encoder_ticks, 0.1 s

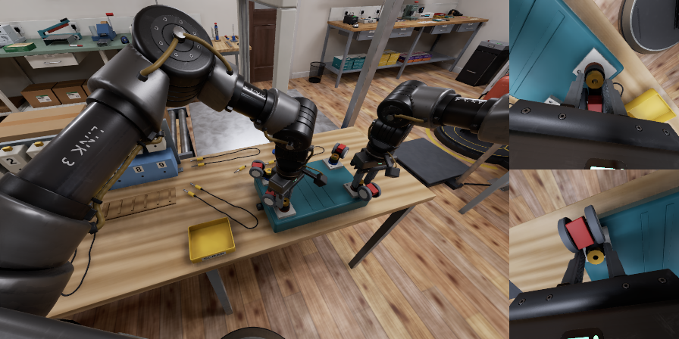R joints 102 24 -117 74 -72 17 119, 622 -265 110, 1 0 -100, -37 93 0, 32. L joints 112 -8 -126 89 -51 23 -115, 509 -16 111, 0 0 -100, -84 54 0, 32. Torso joints 704. Base. Camera 131 12 603, 70 11 -70, 16 -99 0
3213,2316,717,2886,1231,2237,3397,32,3323,1954,620,3055,1463,2308,741,32,704,0,0,2048

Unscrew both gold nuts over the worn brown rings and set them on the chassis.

3210,2315,731,2886,1218,2232,3727,32,3346,1934,580,3053,1513,2332,435,32,702,0,0,2048
